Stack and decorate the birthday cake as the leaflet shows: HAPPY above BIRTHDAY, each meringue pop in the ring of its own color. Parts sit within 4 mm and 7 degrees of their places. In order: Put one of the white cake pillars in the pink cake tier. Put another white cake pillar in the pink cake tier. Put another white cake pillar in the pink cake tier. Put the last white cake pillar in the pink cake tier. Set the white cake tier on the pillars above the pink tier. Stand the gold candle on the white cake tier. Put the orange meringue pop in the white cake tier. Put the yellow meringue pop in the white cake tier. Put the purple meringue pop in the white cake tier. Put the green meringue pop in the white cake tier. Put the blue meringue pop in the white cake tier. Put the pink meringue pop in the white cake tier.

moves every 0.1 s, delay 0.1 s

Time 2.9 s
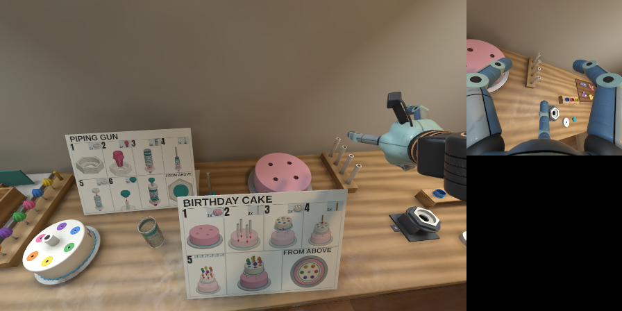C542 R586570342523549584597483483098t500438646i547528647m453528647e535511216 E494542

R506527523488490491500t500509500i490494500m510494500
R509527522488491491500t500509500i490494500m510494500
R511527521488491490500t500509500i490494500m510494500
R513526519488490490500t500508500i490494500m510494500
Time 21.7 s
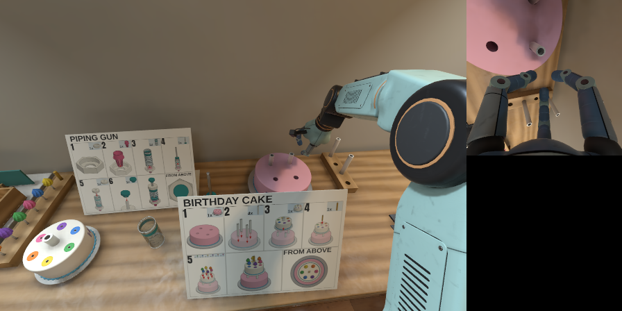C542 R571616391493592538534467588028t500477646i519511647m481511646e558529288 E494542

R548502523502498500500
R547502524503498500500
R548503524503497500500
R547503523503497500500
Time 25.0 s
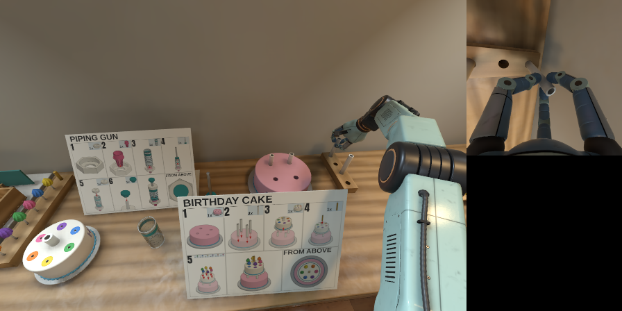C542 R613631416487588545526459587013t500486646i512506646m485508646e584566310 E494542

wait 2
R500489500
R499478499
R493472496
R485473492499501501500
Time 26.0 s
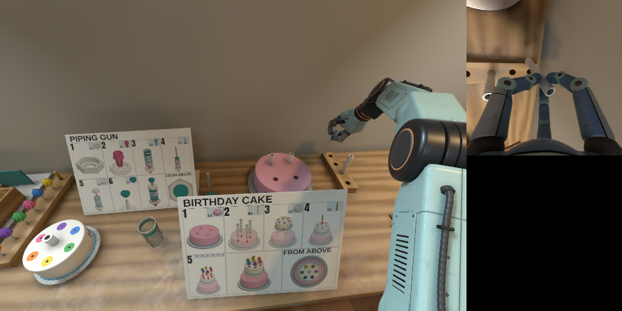C542 R597614405487589543527462588013t500486646i512506646m485508646e573544300 E494542

R457481471
R458481470497500500500
R459481469
R458482469498500500500
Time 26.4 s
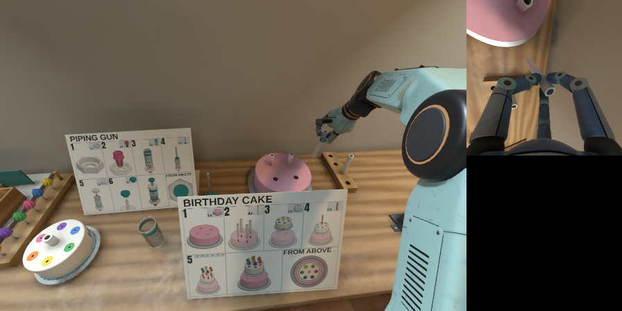C542 R578606392488590541528464589013t500486646i512506646m485508646e562529286 E494542

R457485469498500500500i485494492
R456489470498500500500
R455494472
R454499473498499500500
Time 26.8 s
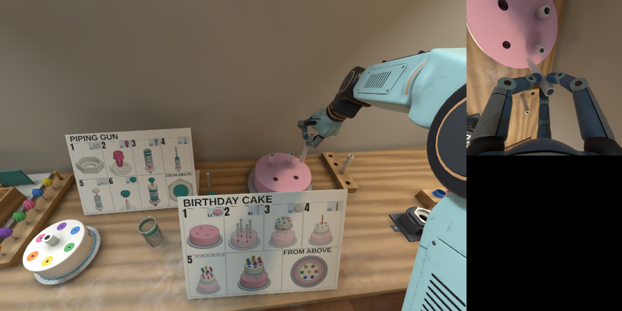C542 R559602379488591539528465589013t500486646i512506646m485508646e553519272 E494542

R453504474499499499500
R454508475
R463511481
R474512487
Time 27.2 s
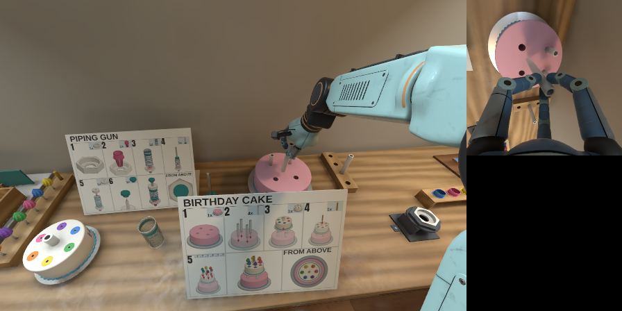C542 R541605368489591539527465590013t500486646i511506646m485508646e549515264 E494542

R487508494
hold
hold
hold
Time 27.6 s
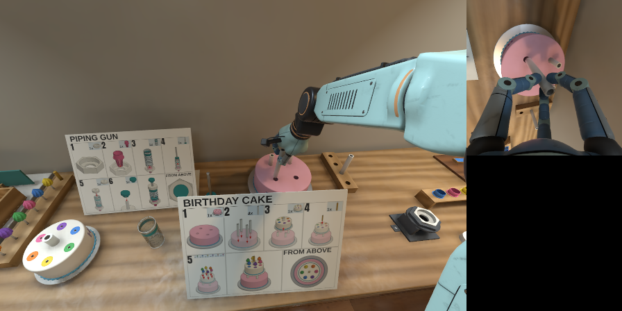C542 R537607367489592539527465590013t500486646i511506646m485508646e548515263 E494542

R500505499501500498500
R499509498502500496500
R498511498
R499514499501500498500t499510495i485495492m517492491
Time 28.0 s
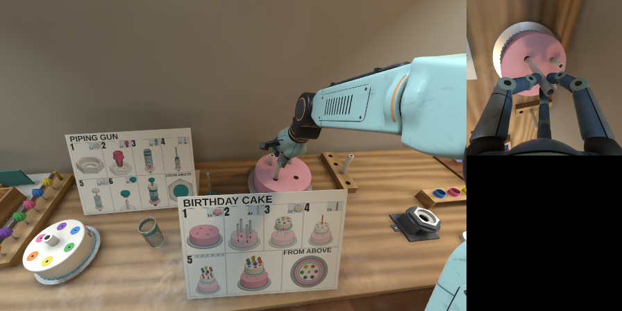C542 R537610366492591540525463589013t500486646i511506646m485508646e548515263 E494542

R500521500
R500527500
R500533500
R500535500
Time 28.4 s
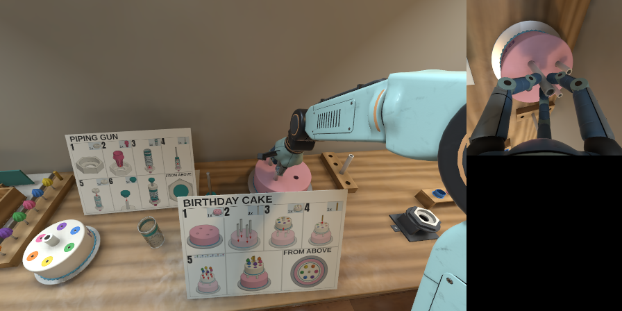C542 R537621366493591541525462589013t500486646i511507646m485508646e547517268 E494542

R500529500
R500520499
R500511499
hold
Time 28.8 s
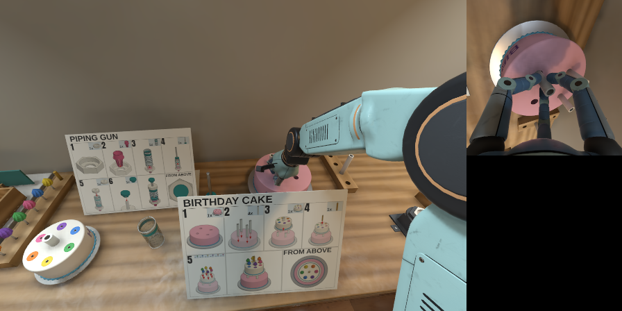C542 R537631366493591541525462589013t500487645i511507646m485509646e547520273 E494542

hold
Rt499508496i488495494m513493493
Rt500503499i495498498m505497498
Rt500499500i501500500m499500500
Rt500497500i502501500m498501500
Rt500495500i504502500m496502500
hold
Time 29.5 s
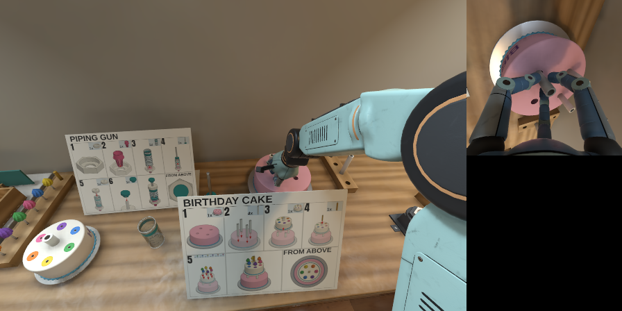C542 R537631366493591541525462589019t500483646i514508646m483510646e547520273 E494542

Rt500497500i504503500m498501500
Rt500497500
R500498500
R501490500t500498501i502501500
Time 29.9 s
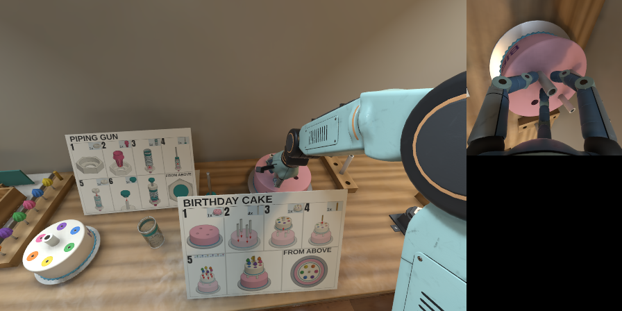C542 R537631366493591541525462589026t500479646i518511646m481511646e547520273 E494542

R504481500
R518478499499502500500
R534480498499505501500t500499500
R545485499500506501500
